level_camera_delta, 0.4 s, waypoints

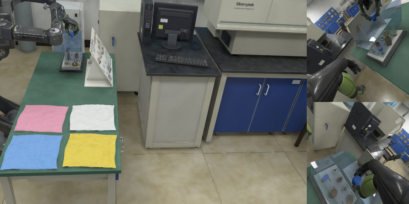R -507 879 2162, 0 100 0, 86 0 52, 22, tips 13 27 124, 23 63 125, 6 65 126, -10 43 56, -22 42 51. L -630 936 2407, 0 100 0, -96 0 28, 42, tips 15 -18 124, 24 -75 125, 6 -76 125, -10 -40 66, -21 -40 59. Base. Camera 1918, 5 55 84, 100 -9 0

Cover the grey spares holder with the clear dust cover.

R500510500500499500485t504536485i497481493m499481491r500500500l500500500 L500500500500500500501t500500500i500500500r500500500l500500499 B500500500
